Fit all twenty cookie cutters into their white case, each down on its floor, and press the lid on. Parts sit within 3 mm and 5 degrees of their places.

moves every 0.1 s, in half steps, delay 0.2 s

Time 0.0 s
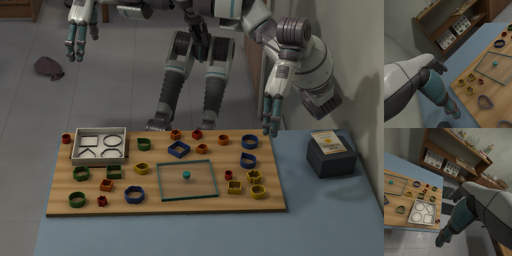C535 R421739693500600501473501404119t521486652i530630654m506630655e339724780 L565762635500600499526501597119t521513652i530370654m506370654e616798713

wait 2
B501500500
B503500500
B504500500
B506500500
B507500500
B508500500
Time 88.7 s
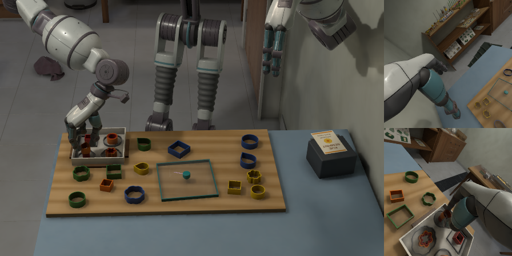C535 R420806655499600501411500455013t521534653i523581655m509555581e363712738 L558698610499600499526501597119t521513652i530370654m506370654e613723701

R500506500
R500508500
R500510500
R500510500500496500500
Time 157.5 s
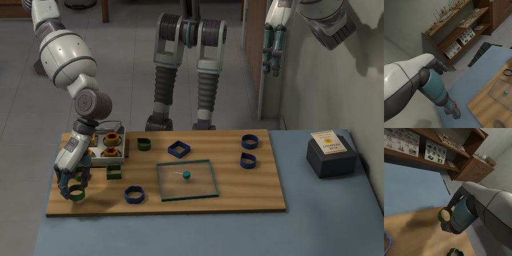C535 R420806604499600499437499422027t522525653i522590654m508555581e386704718 L558698611499600499526501597119t521513652i530370654m506370654e613723701

R523482594502502499500
R526496607502502499500e450482534
R527502611502502499500e454486532
R529500611502502499500
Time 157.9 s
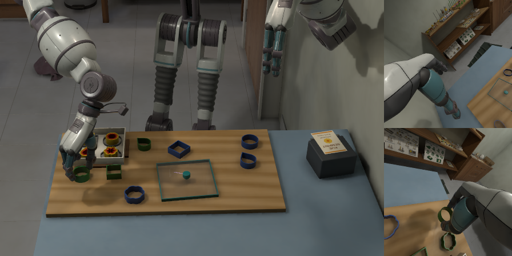C535 R423799617499600499436499423027t522525653i522590654m508555581e376698723 L558698610499600499526501597119t521513652i530370654m506370654e613723701

R528506613
R526502609502502499500
R526500609502504499500
R528502613
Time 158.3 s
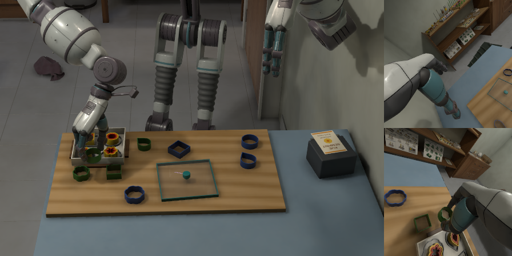C535 R429799640500600499435499424027t522525653i522590654m508555581e367697730 L558698611499600499526501597119t521513652i530370654m506370654e613723701

R528504613503502501500
R526504601
R522504583504502501500
R517510562
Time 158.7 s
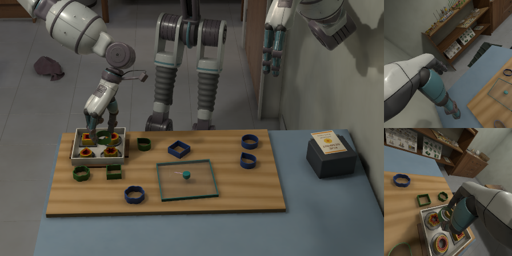C535 R435798662500600499434499425027t522525653i522590654m508555581e361698736 L558698611499600499526501597119t521513652i530370654m506370654e613723701

R512522540e503510501
R505530521e506514498
R503532509500500500500e506516498
R501528504
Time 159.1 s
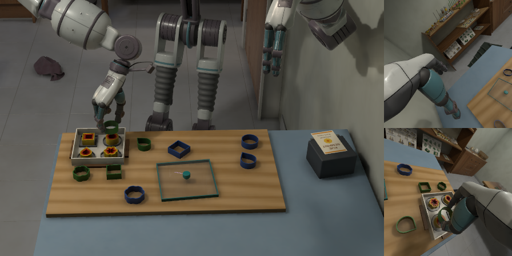C535 R438800676500600500433500426027t522525653i522590654m508555581e359700738 L558698611499600499526501597119t521513652i530370654m506370654e613723701

hold
hold
R500500500
hold
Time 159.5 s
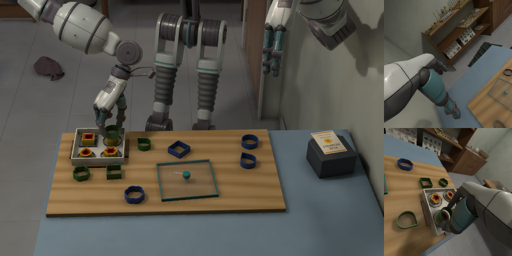C535 R438805677500600500433500426027t522525653i522590654m508555581e360703737 L558698610499600499526501597119t521513652i530370654m506370654e613723701

R500502500
R498504501501500497500
R497506499
R497504499
R500506500
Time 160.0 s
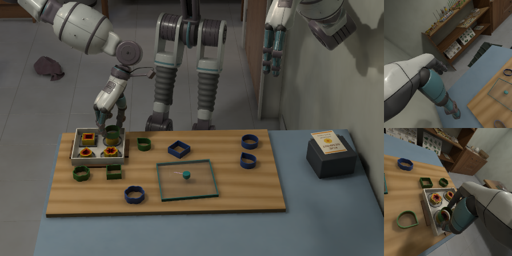C535 R439806677500600500433500426027t522525653i522590654m508555581e360703738 L558698611499600499526501597119t521513652i530370654m506370654e613723701

R500508500
R500510500
R500510500
R500510500
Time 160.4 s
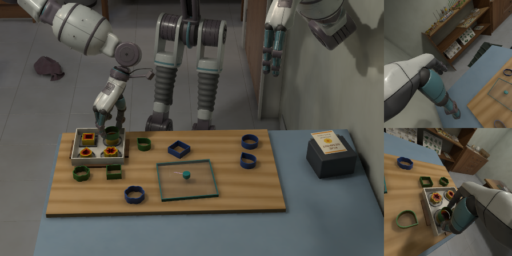C535 R438807677501600501433501426027t522525653i522590654m508555581e360704738 L558698611499600499526501597119t521513652i530370654m506370654e613723701

R500510500
R501510502
R501510502
R500510500
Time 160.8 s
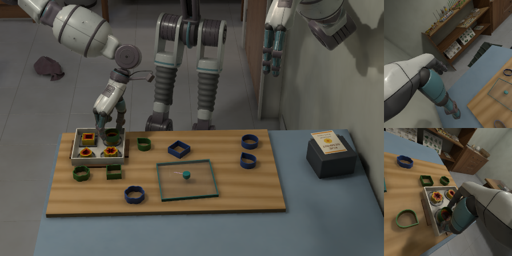C535 R438809677501600501433501426027t522525653i522590654m508555581e360705738 L558698611499600499526501597119t521513652i530370654m506370654e613723701

R500510500
R500508500
R500504500t499506499
hold
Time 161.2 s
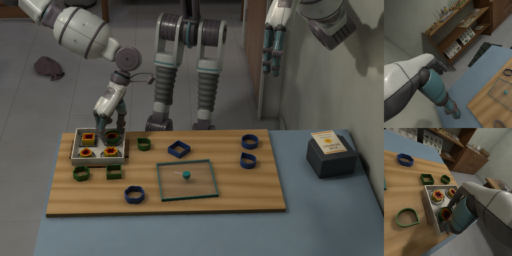C535 R438811677501600501433501426027t522525653i522590654m508555581e361706738 L558698611499600499526501597119t521513652i530370654m506370654e613723701

hold
Rt500503500i500497500
Rt501500500i500499500
Rt501499500i500501500
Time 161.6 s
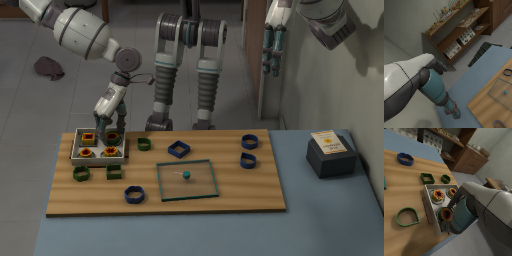C535 R438812677501600501433501426027t521526653i522591654m508555581e361706738 L558698611499600499526501597119t521513652i530370654m506370654e613723701

hold
Rt500499500i500501500
Rt500499500i500501500
Rt500497500i500503500
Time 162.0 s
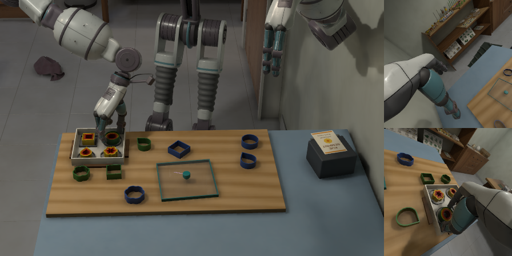C535 R438812677501600501433501426029t521524653i522592655m508555581e361706738 L558698611499600499526501597119t521513652i530370654m506370654e613723701

Ri500502500
Ri500502500m500499505
Rm500500507
Rm500500508
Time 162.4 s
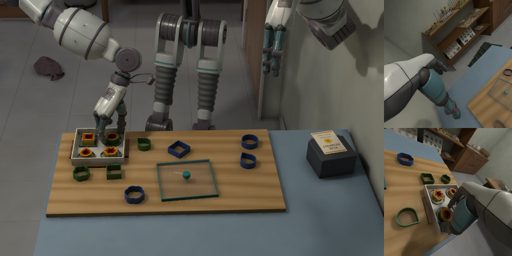C535 R438812677501600501433501426033t521522653i522594655m508555581e361706738 L558698611499600499526501597119t521513652i530370654m506370654e613723701

Rt500499500m500500506
hold
hold
R500480500t500499500i499501500
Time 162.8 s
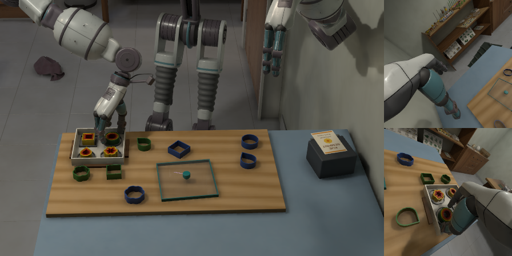C535 R438812677501600501433501426033t521521653i522595655m508555590e361706738 L558698611499600499526501597119t521513652i530370654m506370654e613723701

R500462500
R504450499500498500500i500501500
R509456501502494499500m500500501
R520460496500488500500
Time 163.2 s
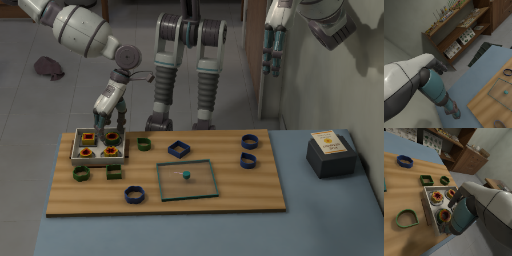C535 R438808677501600500433501426034t521520653i521596655m508554591e360704738 L558698610499600499526501597119t521513652i530370654m506370654e613723701

R531468492500480500500m500500501
R543482490500472500500m500500501
R551492487500466500500
R557498487500462500500
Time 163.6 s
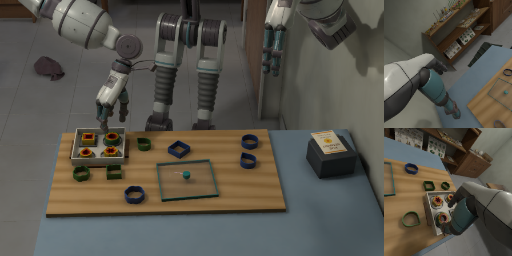C535 R442800676501600501439501420035t521520653i522596655m508554592e360699737 L558698611499600499526501597119t521513652i530370654m506370654e613723701

R557500487500462500500e521484476
R557500487500462500500
R554500486500462500500
R547500488500468500500
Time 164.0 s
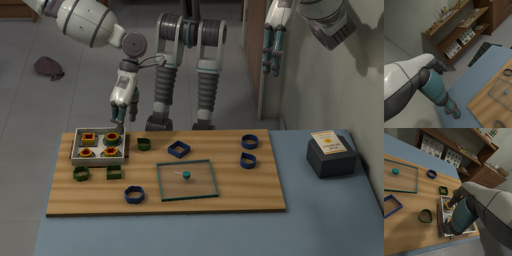C535 R453799674500600501462501408035t521520653i522596655m508554593e363697733 L558698611500600499526501597119t521513652i530370654m506370654e613723701

R537502490499474498500
R525518494499482498500
R516534497499490498500
R508544499499496498500
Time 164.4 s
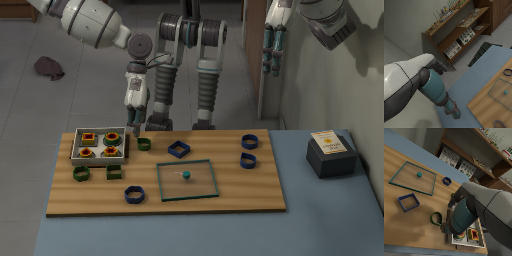C535 R463799671499600501484501401035t521520653i522596655m508554593e367694729 L558698611499600499526501597119t521513652i530370654m506370654e613723701

R503540497
R502526499500498500500
R500510500
hold
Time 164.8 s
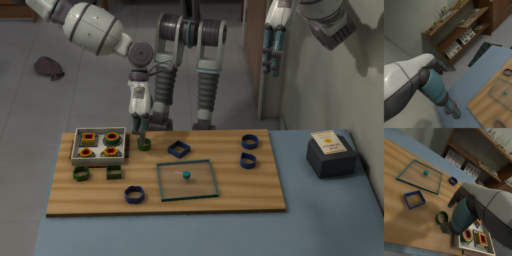C535 R465807671500600501489501401035t521520653i522596655m508554593e369699728 L558698610499600499526501597119t521513652i530370654m506370654e613723701

hold
R498512501
R497524499497500499500
R500528500
